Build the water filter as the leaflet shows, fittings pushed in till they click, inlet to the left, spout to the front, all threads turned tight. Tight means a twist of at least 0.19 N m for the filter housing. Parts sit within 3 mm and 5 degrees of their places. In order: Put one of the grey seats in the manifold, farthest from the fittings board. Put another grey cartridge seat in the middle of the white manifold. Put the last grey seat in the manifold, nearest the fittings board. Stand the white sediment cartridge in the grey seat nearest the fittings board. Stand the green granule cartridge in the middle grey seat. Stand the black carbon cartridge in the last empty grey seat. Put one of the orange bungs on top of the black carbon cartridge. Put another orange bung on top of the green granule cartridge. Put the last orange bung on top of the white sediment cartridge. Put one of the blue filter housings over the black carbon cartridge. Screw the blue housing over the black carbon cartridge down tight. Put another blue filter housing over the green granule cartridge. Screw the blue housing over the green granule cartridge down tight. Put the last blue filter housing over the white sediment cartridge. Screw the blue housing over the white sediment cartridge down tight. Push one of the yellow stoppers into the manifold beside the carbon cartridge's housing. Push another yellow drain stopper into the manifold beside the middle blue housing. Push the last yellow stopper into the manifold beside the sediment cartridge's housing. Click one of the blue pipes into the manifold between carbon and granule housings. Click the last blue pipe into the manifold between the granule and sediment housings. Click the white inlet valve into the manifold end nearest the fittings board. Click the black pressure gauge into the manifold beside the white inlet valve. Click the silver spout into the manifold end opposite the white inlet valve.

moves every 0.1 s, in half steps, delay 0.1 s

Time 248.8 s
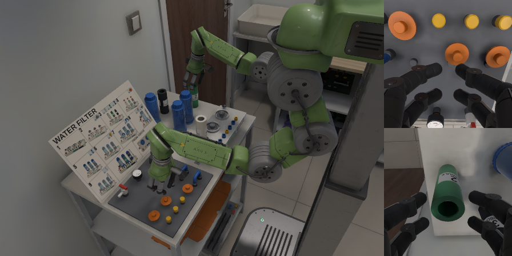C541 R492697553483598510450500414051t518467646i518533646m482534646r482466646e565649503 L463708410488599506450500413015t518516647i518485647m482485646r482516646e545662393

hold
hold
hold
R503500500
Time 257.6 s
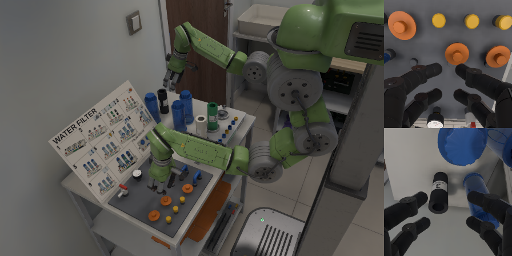C541 R466680534468594511467500405048t519468646i518532646m482532647r482468647e556644497 L463708410488599507450500413015t518516647i518485647m482485646r482516646e545662393

R443534546504492511500
R459534532503492510500
R481528518501494508500
R495520506502496507500
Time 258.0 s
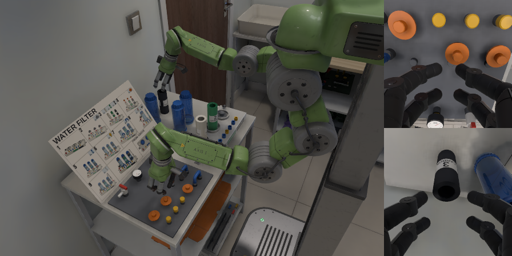C541 R455687543463592510473500404048t519468646i518532646m482532647r482468647e547640503 L463708410488599507450500413015t518516647i518485647m482485646r482516646e545662393

hold
hold
R501500498
hold
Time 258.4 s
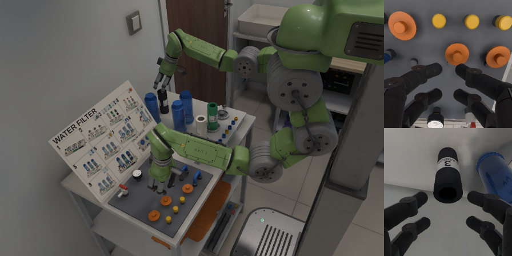C541 R454689544461591511474500403048t519468646i518532646m482532647r482468647e548642504 L463708410488599507450500413015t518516647i518485647m482485646r482516646e545662393

R503502500t500498500i500502500m500502500r500498500
R503514500
R501528498
R501542498
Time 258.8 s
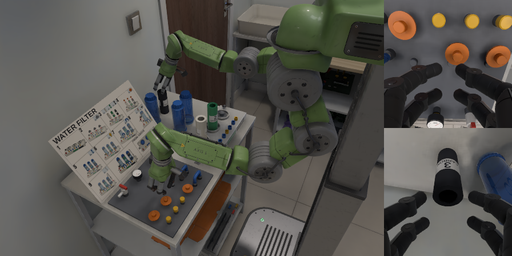C541 R454691544461591511474500403051t519466646i518533646m482533646r482467647e548642503 L463708410488599507450500413015t518516647i518485647m482485646r482516646e545662393

R501546498499500502500
R503540500
R503524500
R503510500
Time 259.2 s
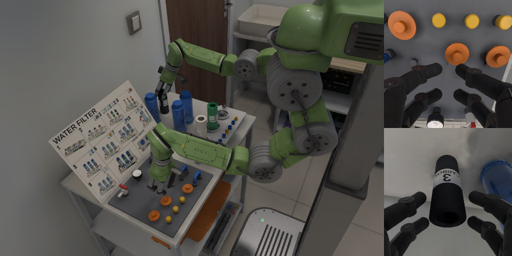C541 R454700544460591510474499403051t519466646i518533646m482533646r482466647e548645503 L463708410488599507450500413015t518516647i518485647m482485646r482516646e545662393

hold
hold
Rr500501500
Rt500504500i500496500m500495500r500505500
hold
